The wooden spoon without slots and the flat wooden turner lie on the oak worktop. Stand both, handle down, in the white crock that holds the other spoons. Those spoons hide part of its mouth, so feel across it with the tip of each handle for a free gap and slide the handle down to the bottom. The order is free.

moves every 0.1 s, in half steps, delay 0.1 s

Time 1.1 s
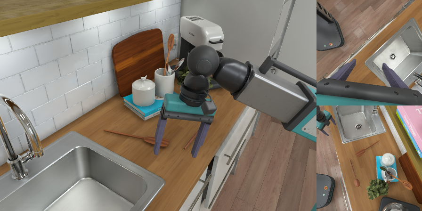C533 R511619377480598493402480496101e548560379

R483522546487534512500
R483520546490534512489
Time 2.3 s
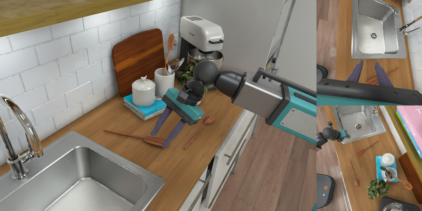C533 R499633407450586494436468570045e557579403

R484524550488534511500
R483524549488534511500
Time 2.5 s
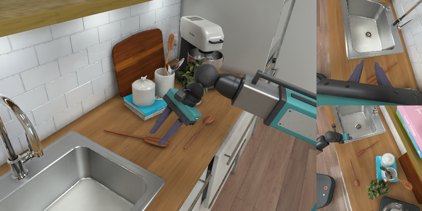C533 R498636412446584496447470579041e558582406

R483522549486534511500
R484522550486534511500
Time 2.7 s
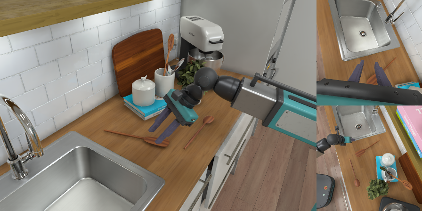C533 R496638418442582499459472587041e558586409

R484522550486534511500
R486522552487534509500
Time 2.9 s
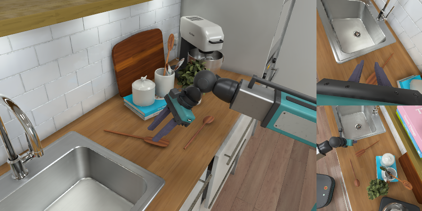C533 R494641423439579502471476593041e559589412

R486522552487534509500
R487522553487534509500
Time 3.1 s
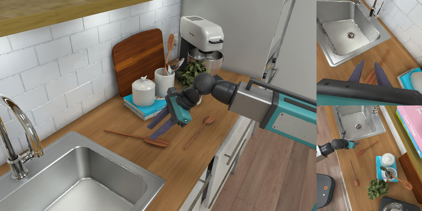C533 R492643429437578506484480597041e559592414

R486522555486534511500
R486520555486534511500
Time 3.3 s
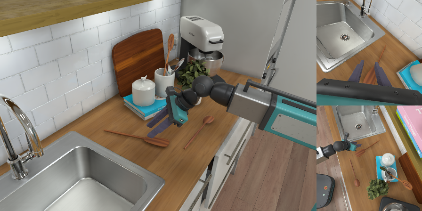C533 R491645434435576509497485599041e558595417

R486522549487532509500
R487520545488530508500
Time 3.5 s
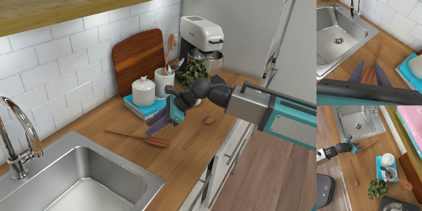C533 R489647440434574513509491599041e558598419

R489520538490524507500
R489518529491520508500
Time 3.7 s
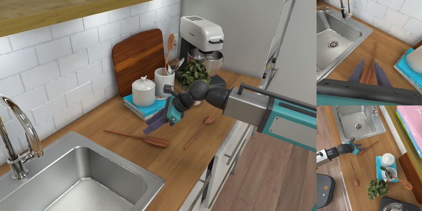C533 R488650444433573516519495598041e557601421

R492514521493514507500
R494512511496510504500
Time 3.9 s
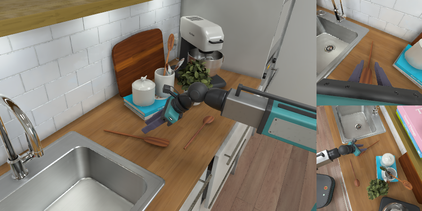C533 R487651446432571518525499597041e556603422

R496508504
R499506501499502501500
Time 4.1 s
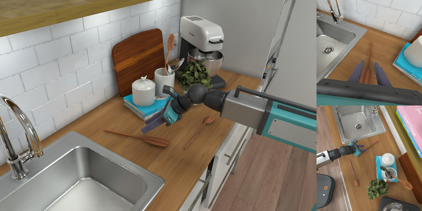C533 R486652447432571519527500596041e556604422

hold
hold
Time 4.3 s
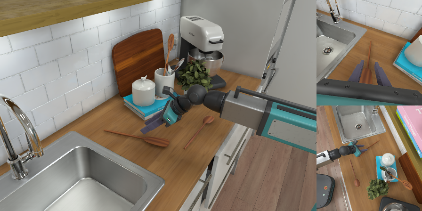C533 R487653447432571519527500596041e556604422

hold
R492514500
R484528501
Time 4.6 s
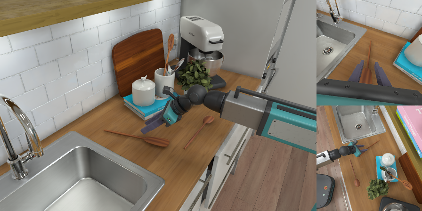C533 R486653447432571519527500596041e556605422

R480538502
R483542502
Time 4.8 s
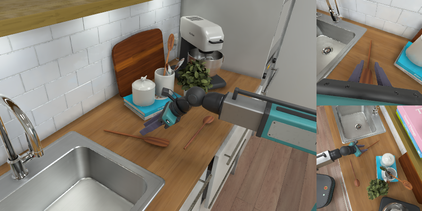C533 R484657447432571519527500596041e553609422

R484538504
R487532504
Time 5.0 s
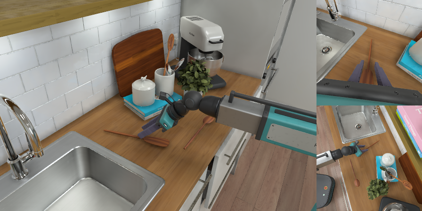C533 R482661447432571519527500596041e552612423

R491522503
R496512501
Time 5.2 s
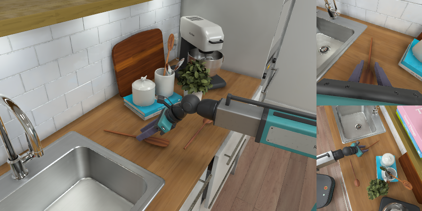C533 R481664448432571519527500596041e551614423

R497506500
hold
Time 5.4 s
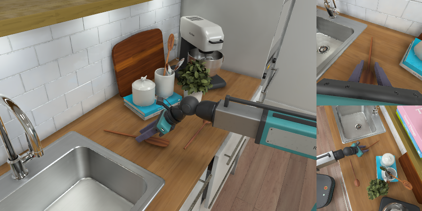C533 R481665448432571519527500596041e550615423

R500500500500500500460
hold
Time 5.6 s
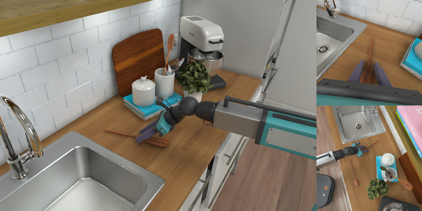C533 R481665448432571519527500596041e550615423

hold
hold
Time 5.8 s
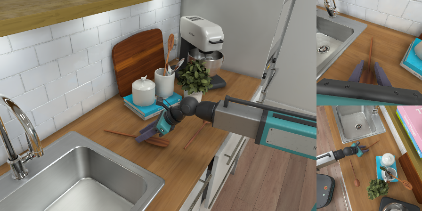C533 R481665448432571519527500596024e550615423

hold
hold
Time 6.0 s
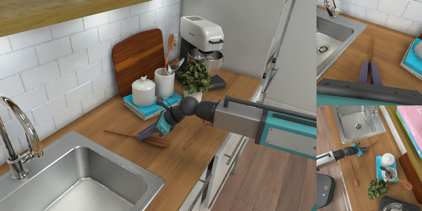C533 R481665448432571519527500596009e550615423

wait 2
R500480506507496496500
R498460513516490493500
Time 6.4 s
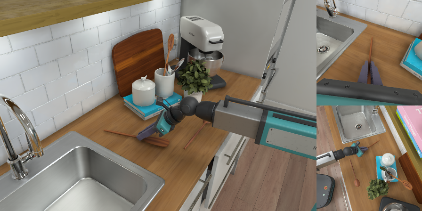C533 R481665448432571519527500596009e550614423

R495444524523486489500
R493436534527484488500
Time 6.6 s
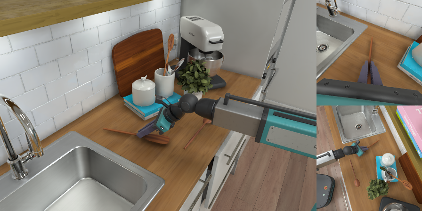C533 R480660450433571521522492597009e549608424

R492434541530482485500
R490436545532482484500
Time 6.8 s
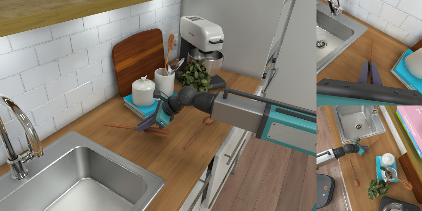C533 R480653454435572524515481597009e546602425

R490440548529482484500
R490442548527482482500
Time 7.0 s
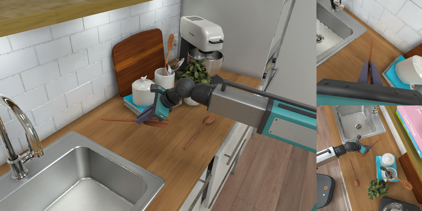C533 R478646458438573529507469595009e543596428

R489442549527482482500
R487442551529480481500
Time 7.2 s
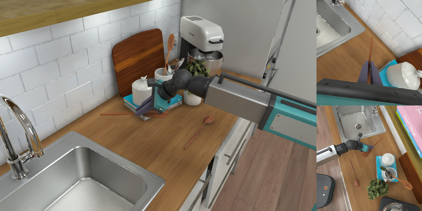C533 R477640464441574532498459591009e540590431

R488444552529480481500
R488444552526480481500
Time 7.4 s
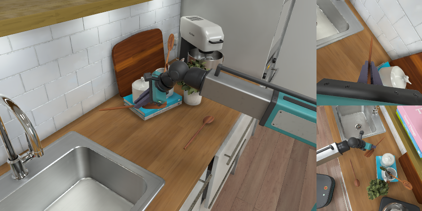C533 R476634469444575535488451586009e536584434

R488444552526480481500
R490446553527480482500
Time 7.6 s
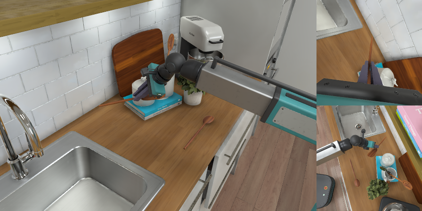C533 R475628475446575538478444580009e533579437

R490448553527480482500
R491446552526480481500
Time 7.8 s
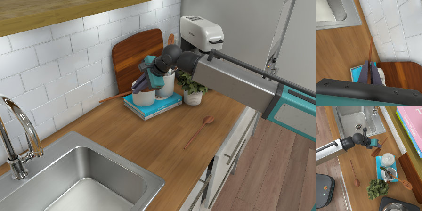C533 R474622480448575542468438572009e530574440

R491448549526482481500
R493448548527482482500
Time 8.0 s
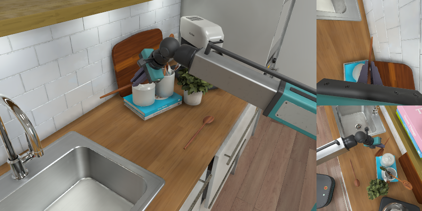C533 R473617486450574545459434563009e528570443

R496450548529480481500
R499452545529480481500
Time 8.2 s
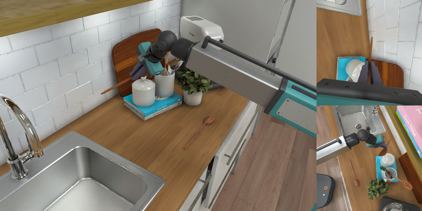C533 R472611491452573549450431553009e526566445

R501454542529480484500
R503454541529482484500
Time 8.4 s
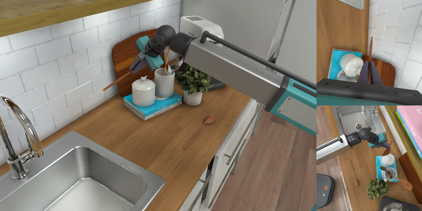C533 R472606496453570553442430541009e525563447

R506456538527482482500
R509458536528482480500
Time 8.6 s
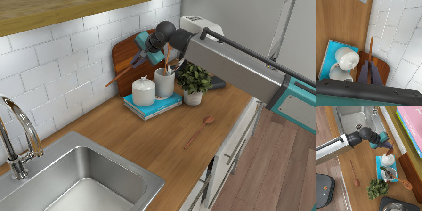C533 R472601500454567557435430529009e525560448

R513460534528482480500
R513460532528482480500
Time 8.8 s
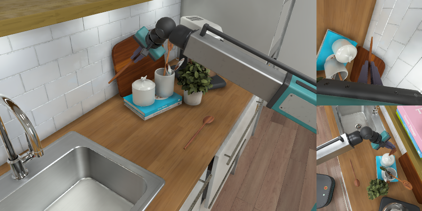C533 R473597504455565561428433518009e526558449

R516462529526482478500
R519464526525482477500
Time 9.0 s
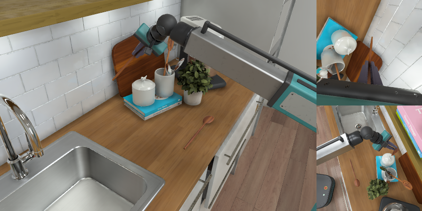C533 R475593507455562564422438506009e526556450

R523468525523482475500
R525470523522482474500
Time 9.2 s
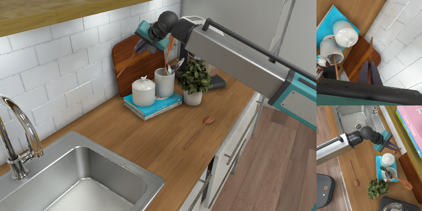C533 R477589510456560567417445495009e528554451

R528472524519484474500
R530474521518484472500
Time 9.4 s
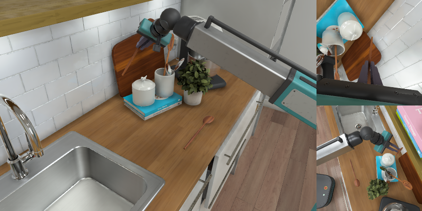C533 R480586512458559569412454485009e529552452

R531478518515482469500
R531480515514482468500
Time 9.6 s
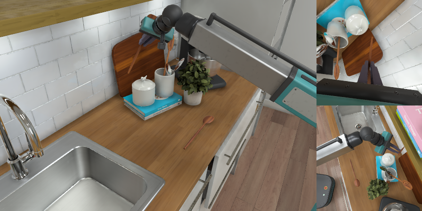C533 R483583515459559570409465477009e531550453

R531484515511484468500
R532486514508484468500
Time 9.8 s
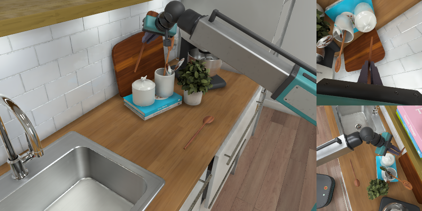C533 R486582516462561570408477469009e532547455

R532488514507482466500
R532492511504482466500
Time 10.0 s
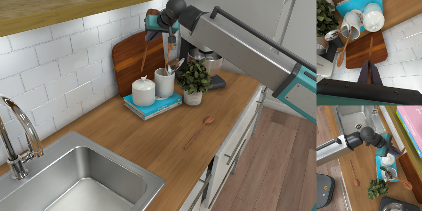C533 R489580518465563569408489463009e533544457

R531498509501484466500
R528500507498484466500
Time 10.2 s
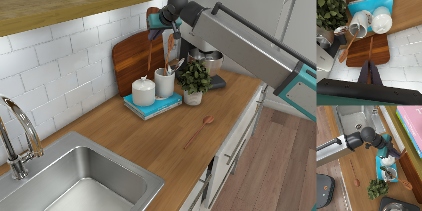C533 R493580519469566568410502457009e534542459

R522504506498484469500
R518506505498486474500
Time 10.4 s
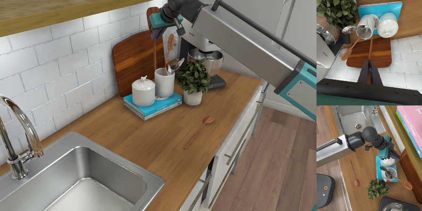C533 R496580520473570566413513452009e533540461

R511508503499490482500
R504506502500492486500
